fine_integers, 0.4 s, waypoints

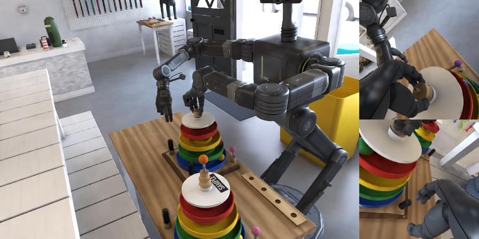R 479 -273 203, 0 0 -100, 40 92 0, 49, tips 15 15 124, 23 79 125, 6 79 125, -10 41 66, -21 39 60. L 401 -112 276, 0 1 -100, -4 100 1, 27, tips 16 -25 125, 24 -67 126, 6 -67 125, -10 -41 57, -22 -40 52. Base. Camera 890 880 845, -33 -81 -48, -90 42 -10
47949,-27334,20316,6423,30726,23,4936,1512,1462,12441,2340,7874,12546,601,7922,12526,-991,4068,6604,-2098,3874,5955,40084,-11243,27558,663,-31408,-135,2724,1574,-2459,12451,2412,-6706,12563,578,-6661,12485,-969,-4084,5702,-2156,-4036,5194,0,0,0

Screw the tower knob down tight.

47965,-27366,20284,6427,30734,22,4931,1523,1461,12434,2339,7825,12542,599,7965,12517,-1007,4040,6619,-2141,3867,5969,40093,-11317,27559,-11525,-29264,-40,1239,1602,-4506,11849,2205,-5655,12260,577,-5916,12186,-1066,-4222,5576,-2151,-4123,5124,-10,10,-1
